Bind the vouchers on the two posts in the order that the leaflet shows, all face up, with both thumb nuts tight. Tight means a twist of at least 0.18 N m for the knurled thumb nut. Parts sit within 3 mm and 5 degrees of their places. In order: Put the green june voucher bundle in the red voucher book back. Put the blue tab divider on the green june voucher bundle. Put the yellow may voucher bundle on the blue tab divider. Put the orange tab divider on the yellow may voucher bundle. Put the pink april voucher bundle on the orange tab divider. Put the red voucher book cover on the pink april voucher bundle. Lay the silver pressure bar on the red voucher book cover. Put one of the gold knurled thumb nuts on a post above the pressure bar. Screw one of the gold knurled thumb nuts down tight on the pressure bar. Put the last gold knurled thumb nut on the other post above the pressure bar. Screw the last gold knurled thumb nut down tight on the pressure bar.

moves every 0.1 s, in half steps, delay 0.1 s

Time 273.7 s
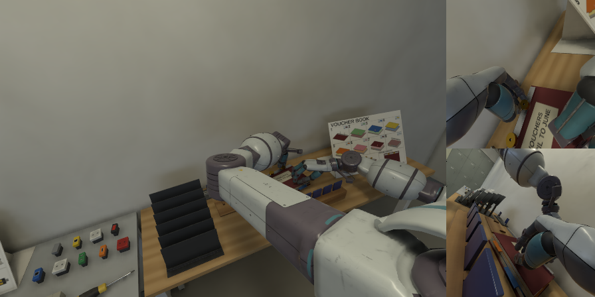C533 R575690446444582513420443519006t524545653i533571655m509572654e699657353 L565688478499600501468501405000t512445647i534424656m509431653e491600363

Rt496488503 L505504496t511495499i498513495m499504497
Rt495489503 L501502502t507512504i499500498m500491501
L501498502t508526506i500488499m500487501
Rt495488502 L502492499t505528505i500485500m500486502
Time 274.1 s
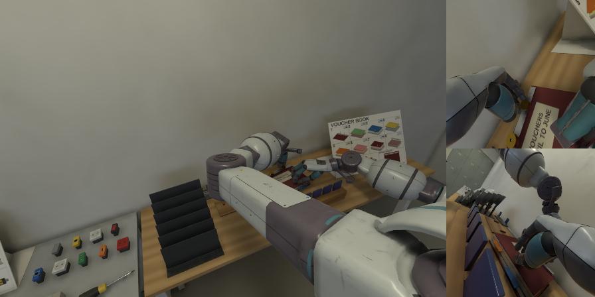C533 R575690446444582513420443519006t522546653i533571655m509572654e699657353 L564688478500600501468501405002t513449649i533425655m509427653e492600364

L502490499t507527504i500486500m500487501
L497488503t505512501i500495500
L498488501t503502500
L501492497498496501500t502497500
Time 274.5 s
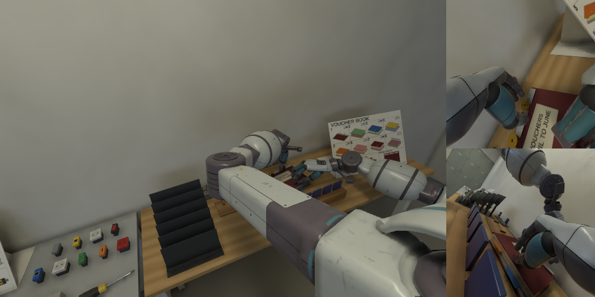C533 R575690446444582513420443519006t522545653i533571655m509572654e699657353 L565685478500600500467500406044t520476653i533410655m509412654e491599364

L504500494498472501500e502528493
L507504496500444500500t500498500e513564487
Rt495489502 L505510496503428501500e528562495
L503502503503420503500e544536511
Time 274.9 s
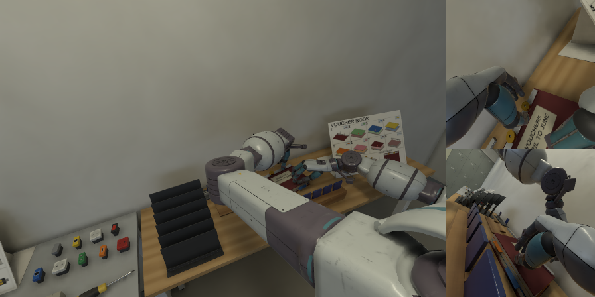C533 R575690446444582513420443519006t522545653i533571655m509572654e699657353 L566684476501600499494499400042t522474653i534411655m509411654e493608362

L501502504501416504500
L501506504501416502500e570518527
L501504504501416504500
L499502504501416504500
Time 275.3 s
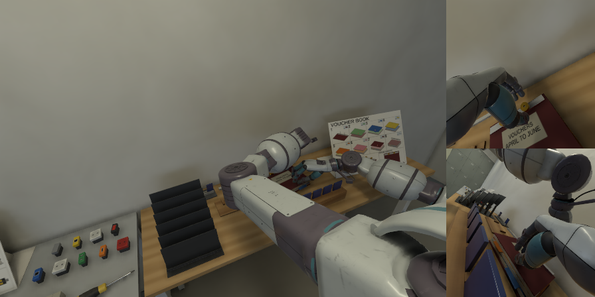C533 R575690446444582513420443519006t522545653i533571655m509572654e699657353 L566684476502600500547499412042t521473653i534411655m509411654e502611365

Rt495489501 L501506502499418504500e597498533
L499504503499418504500
L501500502499438504500
Rt495490502 L501508497497470505500
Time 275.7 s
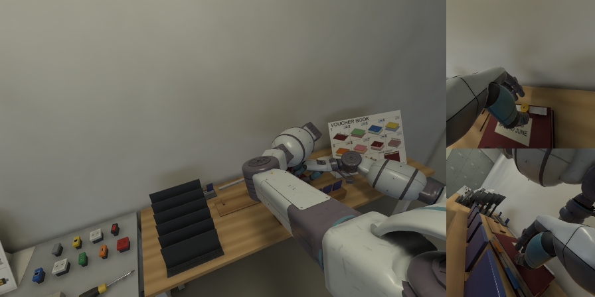C533 R575690446444582513420443519007t521545653i533571655m509572654e699657353 L566684477501600501592499461042t521473653i534411655m509411654e525612373

hold
hold
hold
hold
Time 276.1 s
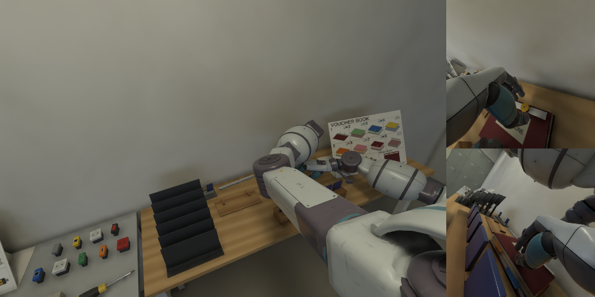C533 R575690446444582513420443519007t521545653i533571655m509572654e699657353 L566684476500600500595500468042t521473653i534411655m509411654e528612373

Rt496490502
hold
hold
L497504505
hold
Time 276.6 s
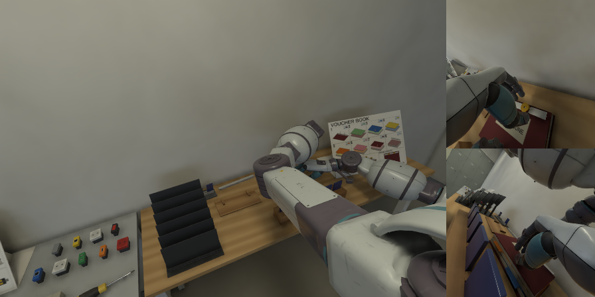C533 R575690446444582513420443519006t521545653i533571655m509572654e699657353 L566684477499600500595501468042t521473653i534411655m509411654e528612373

Rt496490502
hold
hold
L504506501t500498500i500503500m500501501
L509510501t500495500i500506500m500504501
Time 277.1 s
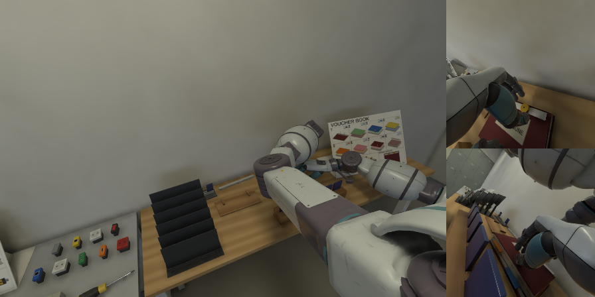C533 R575690446444582513420443519006t521545653i533571655m509572654e699657353 L566684477499600500595501468042t521473653i534411655m509411654e528612373

L507516502t500495500i500506500m500505500
L503520501t500495500i500506500m500506500e500502500
L501520502t500496500i500506500m500506500e500502500
L499516503t500496500i500506500m500505500e501504497
